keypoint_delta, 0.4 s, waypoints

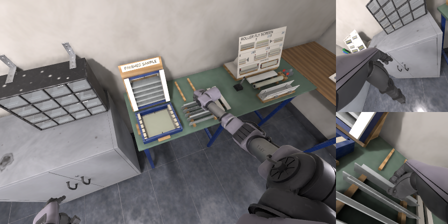R 199 842 609, 0 100 0, -35 0 94, 1, tips 15 37 124, 21 54 126, 5 54 125, -11 40 66, -27 38 59. L -378 670 -27, 0 100 0, 74 0 -67, 96, tips 15 12 123, 26 -105 124, 5 -106 125, -16 -106 122, -40 -102 103. Base. Head -48 58. Camera 888, 0 85 53, 100 0 0

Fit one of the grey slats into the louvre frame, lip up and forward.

R500493501499499501501500493t503525490i499486494m500489494r500500495l500500497 L500500500 B500500500 E501500
